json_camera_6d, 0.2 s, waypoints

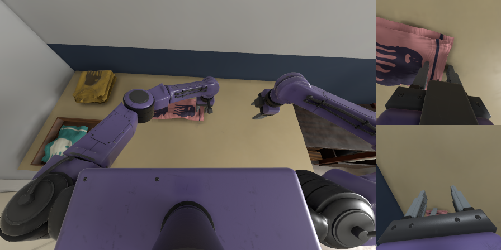R 322 -68 593, 1 22 98, -3 97 -22, 60. L 86 -96 778, -8 41 91, 100 6 6, 46. Base. Head 0 66. Camera 1485, 0 -41 -91
{"right": {"position": [0.322, -0.068, 0.593], "rotation": [1.000, 0.027, -0.013, -0.029, 0.975, -0.222], "gripper": 0.060}, "left": {"position": [0.086, -0.096, 0.778], "rotation": [0.034, -0.912, 0.409, 0.996, 0.064, 0.061], "gripper": 0.046}, "base": [0.000, 0.000, 0.000], "head": [-0.002, 1.149]}

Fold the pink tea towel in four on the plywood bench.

{"right": {"position": [0.322, -0.068, 0.594], "rotation": [1.000, 0.027, -0.013, -0.029, 0.975, -0.222], "gripper": 0.060}, "left": {"position": [0.082, -0.095, 0.782], "rotation": [0.034, -0.912, 0.409, 0.996, 0.064, 0.062], "gripper": 0.041}, "base": [0.000, 0.000, -0.001], "head": [-0.001, 1.149]}
